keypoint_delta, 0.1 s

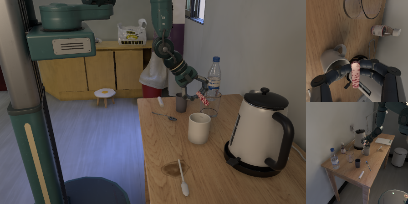R 175 341 768, 63 78 5, 76 -63 18, 12, tips 0 -16 109, 10 11 108, -10 10 110. Camera 496, 0 43 90, 100 0 0

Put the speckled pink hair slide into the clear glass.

R515497525520483521501496506t500505497i500496498m500495497
